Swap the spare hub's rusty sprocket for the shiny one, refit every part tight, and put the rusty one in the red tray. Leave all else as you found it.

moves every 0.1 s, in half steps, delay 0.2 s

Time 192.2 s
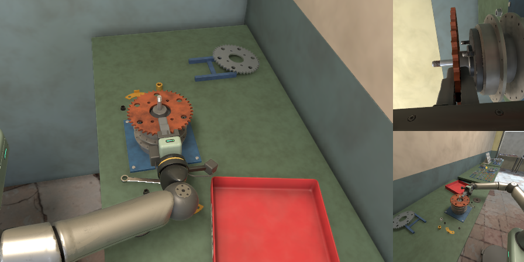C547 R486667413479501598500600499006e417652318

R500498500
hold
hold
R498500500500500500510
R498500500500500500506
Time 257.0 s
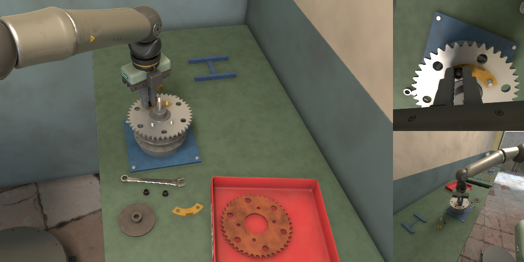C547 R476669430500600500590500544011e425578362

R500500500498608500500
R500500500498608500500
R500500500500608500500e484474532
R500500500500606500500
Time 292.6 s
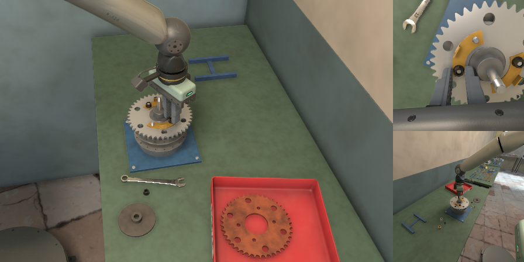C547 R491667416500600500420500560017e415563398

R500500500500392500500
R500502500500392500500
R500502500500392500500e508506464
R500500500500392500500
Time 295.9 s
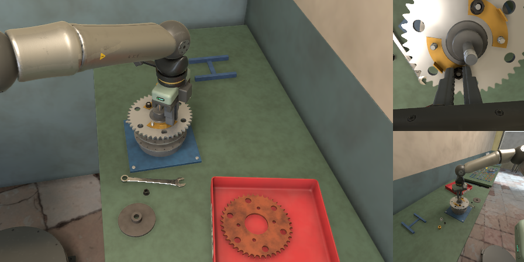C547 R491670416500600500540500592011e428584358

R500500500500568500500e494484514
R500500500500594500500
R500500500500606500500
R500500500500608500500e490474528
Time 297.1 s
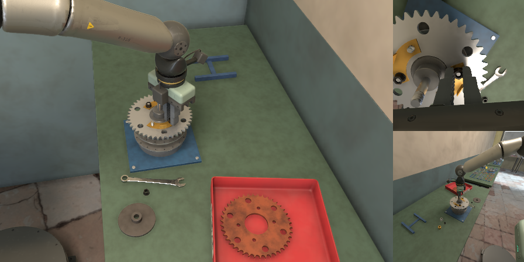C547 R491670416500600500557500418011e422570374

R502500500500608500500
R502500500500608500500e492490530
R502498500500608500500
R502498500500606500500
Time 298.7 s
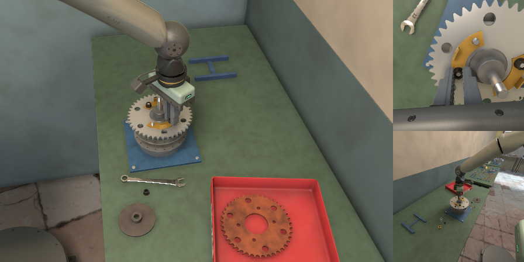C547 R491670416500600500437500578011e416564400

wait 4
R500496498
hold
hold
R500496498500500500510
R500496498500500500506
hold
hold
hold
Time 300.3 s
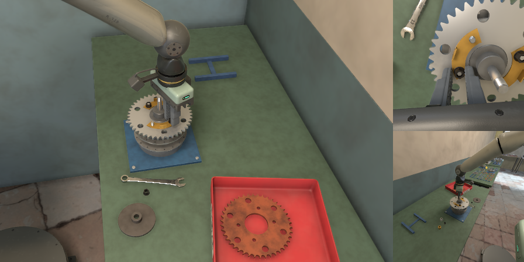C547 R492669416500600500438500579017e415563400

R500494500500418502500
R500500500500398502500
R500500500500392500500
R500500500500392500500
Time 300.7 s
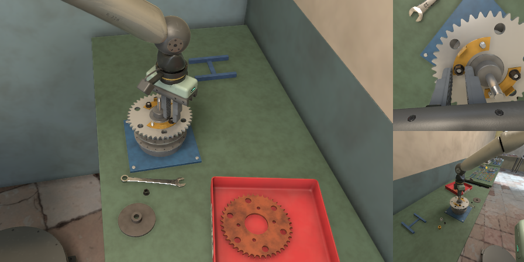C547 R492667416500600500406500533017e416563396

R500500500500392500500e508504466
R500500500500392500500
R500500500500392500500
R500500502500392500500
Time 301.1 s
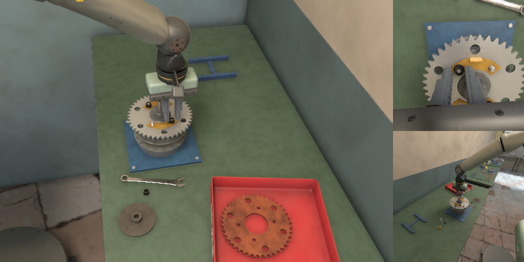C547 R492667416500600500411500454017e417564389

R500500500500392500500e508510464
R498500498500392502500
R500500500500392502500
R500500502500392500500
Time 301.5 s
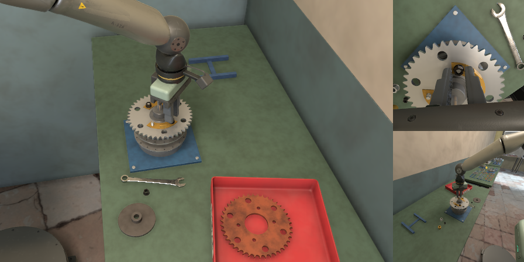C547 R491667416500600500474500403017e419566382

R500500500500390500500
R500500500500392500500e510518464
R500500500500392500500
R500500498500392500500
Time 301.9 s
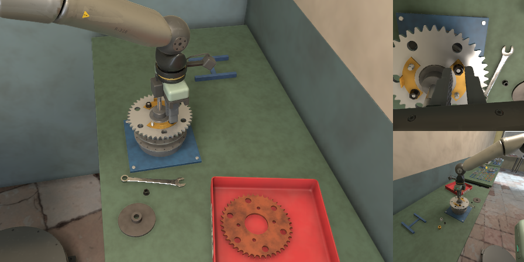C547 R491667416500600500553500415017e421569375

R500500500500392500500
R500502500500392500500
R500500500500392500500e514526464
R500500500500392500500
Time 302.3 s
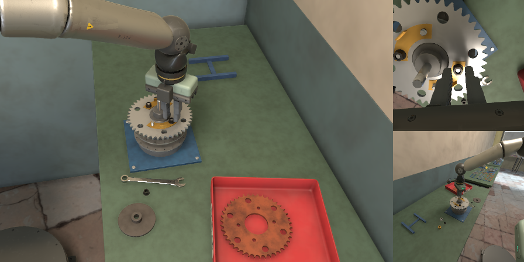C547 R491667416500600500598500481017e423573369

R500500500500392500500
R500500502500392500500
R500500500500392500500e514530470
R500506498500408500500
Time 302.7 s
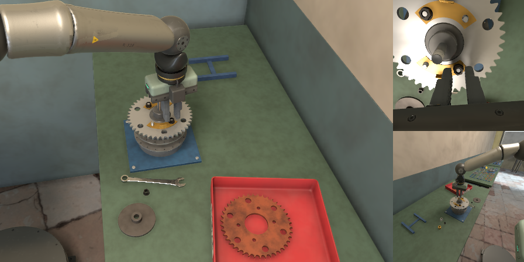C547 R491667416500600500580500560017e425578362

R500514500500436500500
R500514502500464500500
R500508500500486500500
hold
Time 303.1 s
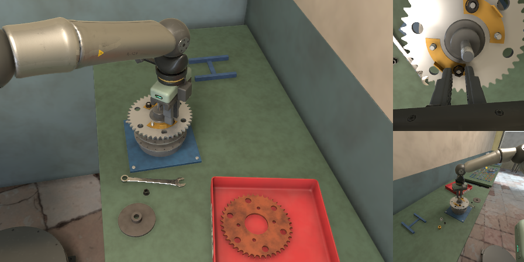C547 R492669416500600500541500591017e427583358

R500500502500500500500
R500500502500500500483
hold
hold
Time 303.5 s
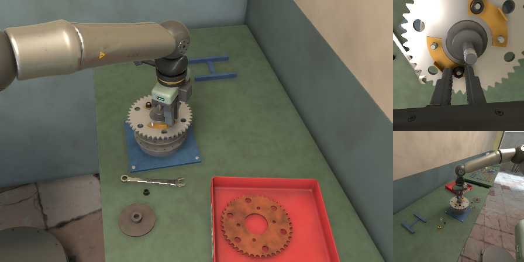C547 R491669416500600500539500592017e427584358

R500500500
R500500500500510500500
R500500500500528500500
R500500500500554500500
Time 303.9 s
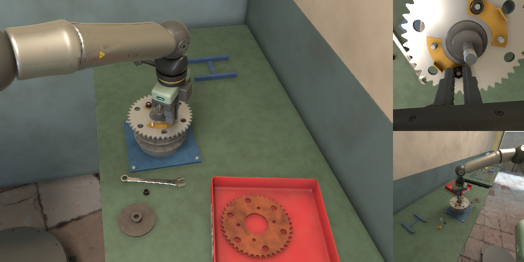C547 R491669416500600500542500591011e427583358

R500500500500582500500e492482518
R500500500500600500500
R500500500500606500500
R500500500500608500500
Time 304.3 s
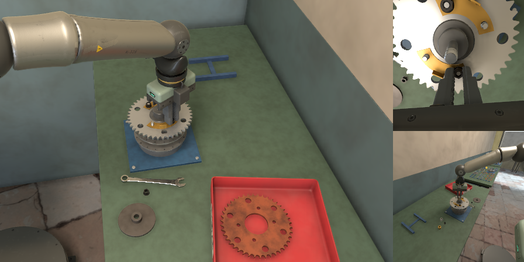C547 R491669416500600500584500554011e426579362

R500500500500608500500e492478528
R500500500500608500500
R500500500500608500500
R500500500500608500500
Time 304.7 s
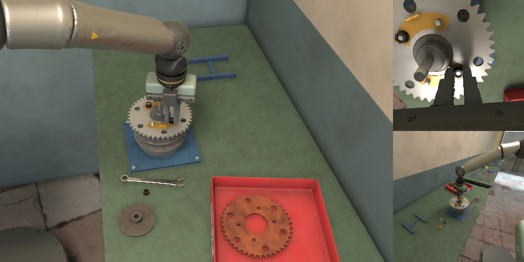C547 R491669416500600500597500475011e423574368

R502500500500608500500e492484530
R502500500500608500500
R502500500500606500500
R502500500500606500500
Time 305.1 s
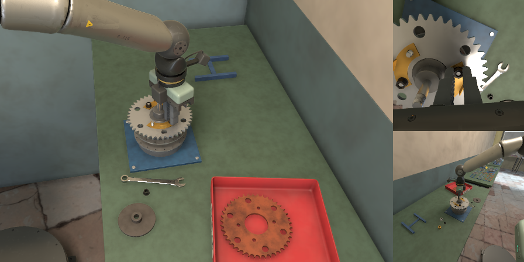C547 R491669416500600500548500412011e421570376

R502500500500608500500
R502500500500608500500e494492528
R502500500500608500500
R502500498500608500500
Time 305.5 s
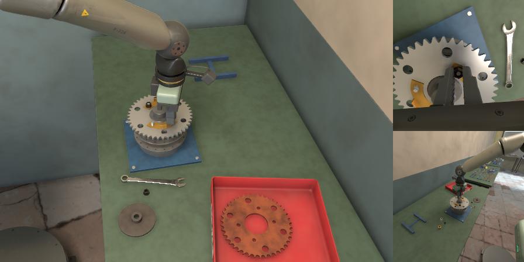C547 R491669416500600500469500405011e419567383

R502500498500608500500
R502500498500608500500
R502500498500606500500e496494526
R502500498500606500500
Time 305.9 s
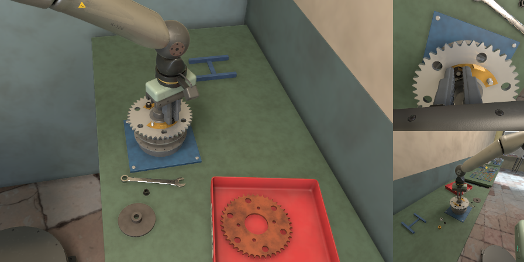C547 R491669416500600500409500458011e418565390

R500500498500608500500
R500500498498608500500
R500500498498608500500
R500500498498592500500e496502522
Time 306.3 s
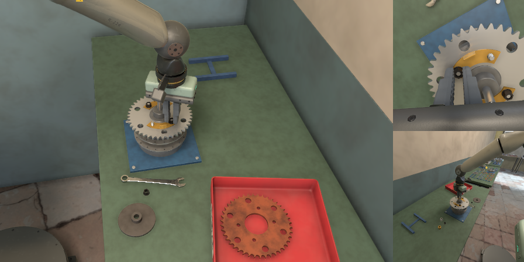C547 R491669416500600500407500537011e416564397

R500500498500566500500
R500500498500540500500
hold
hold
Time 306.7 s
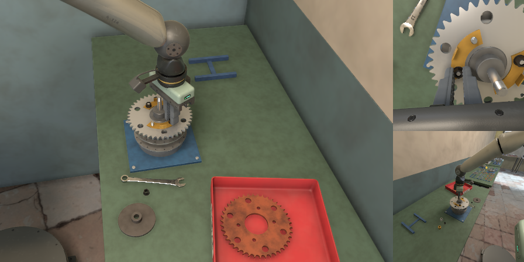C547 R491669416500600500439500579011e415564400

hold
R500500498500500500510
R500500498500500500506
hold
hold
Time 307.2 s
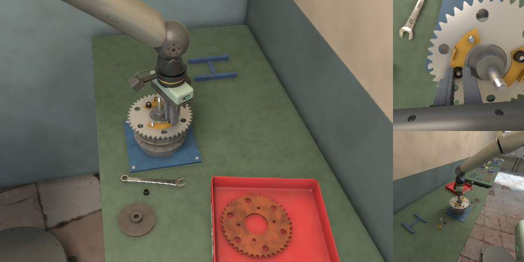C547 R492669416501600500440500580020e415564400

R500496502498490502500
R500488502498476500500
R500486500500450500500
R500492498500418500500
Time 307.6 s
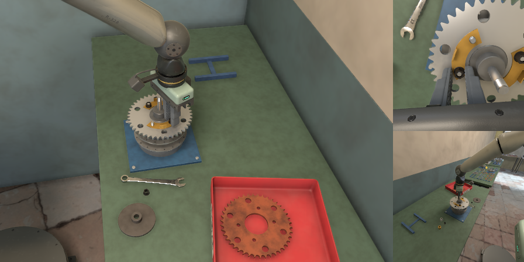C547 R492669416500600500436500577017e415564400

R500498500500398500500
R500500502500392500500
R500500500500392502500e510504464
R500502500500392502500
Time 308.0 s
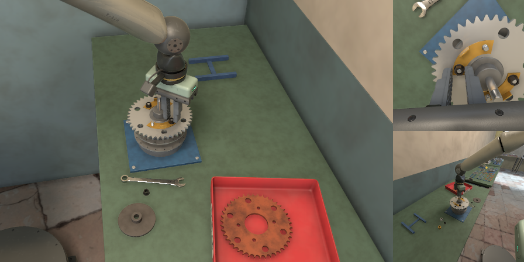C547 R491667416500600500403500524017e416563395

R500500498502392500500
R500500500500390500500
R500500500500392500500
R500500502500392500500e508510466
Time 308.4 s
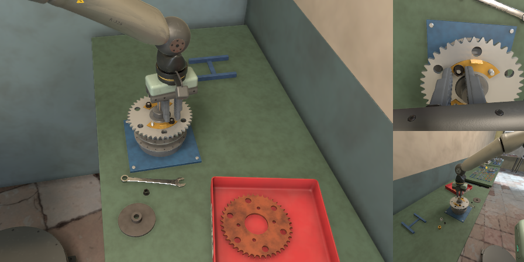C547 R491667416500600500417500445017e417564388

R500500498500392500500
R500500498500392500500
R500500502500392500500
R500500502500392500500
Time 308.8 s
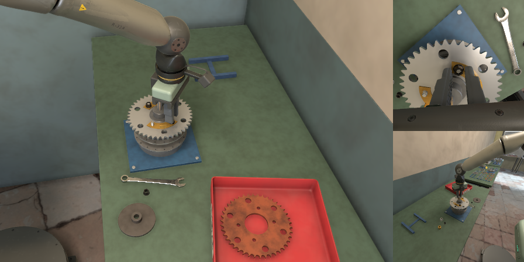C547 R491667416500600500484500401017e419567381

R500500500500392500500e512518462
R500500500500392500500
R500502498500392500500
R500500500500392500500
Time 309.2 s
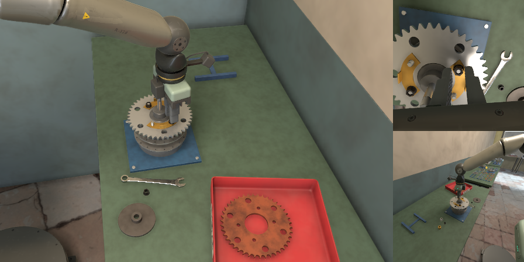C547 R491667416500600500562500421017e421570373

R500500500500392500500
R500500500500392500500e514526466
R500500500500392500500
R500500498500392500500
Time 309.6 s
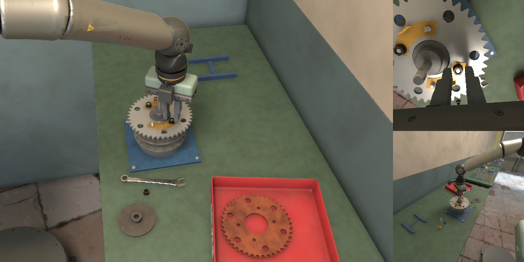C547 R491667416500600500600500492017e423574367

R500500500500390500500
R500502502500390500500e514530472
R500506500500408500500
R500514500500436500500
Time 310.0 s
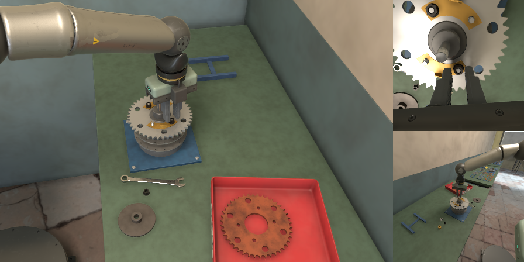C547 R491667416500600500573500568017e426580360

R500514500500464500500
hold
hold
hold
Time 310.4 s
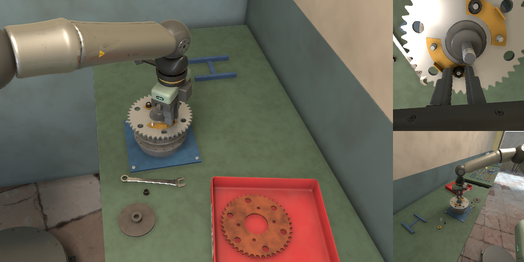C547 R492669416500600500539500592017e427583358

R500500500500500500483
hold
hold
hold
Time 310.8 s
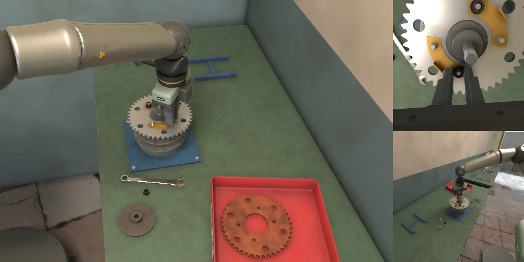C547 R492669416500600500539500592011e427583358

R500500500500510500500
R500500500500526500500
R500500500500552500500e496490510
R500500500500582500500
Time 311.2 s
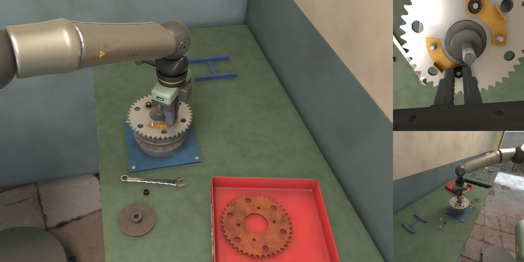C547 R492669416500600500547500588011e427583359

R500500500500600500500
R500502500500604500500e490474526
R500502500500606500500
R500500500498606500500
